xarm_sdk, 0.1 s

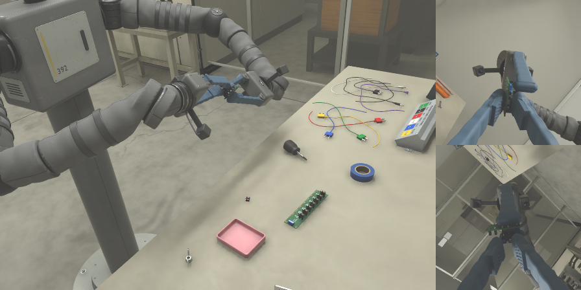R 584 36 1104, 5 96 -27, -64 -18 -75, 11. L 598 56 1078, -8 -94 32, -77 26 58, 9. Camera 1027 -682 1490, -46 70 -55, 87 49 -9
right.set_servo_cartesian([584.1, 36.2, 1103.6, -109.9, 37.3, -15.4])
right.set_gripper_position(78)
left.set_servo_cartesian([598.3, 56.2, 1077.6, 60.8, -48.5, 17.9])
left.set_gripper_position(65)

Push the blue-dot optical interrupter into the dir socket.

right.set_servo_cartesian([590.7, 32.6, 1097.7, -110.5, 37.0, -16.4])
right.set_gripper_position(51)
left.set_servo_cartesian([593.8, 55.2, 1081.3, 59.6, -49.0, 17.9])
left.set_gripper_position(1)
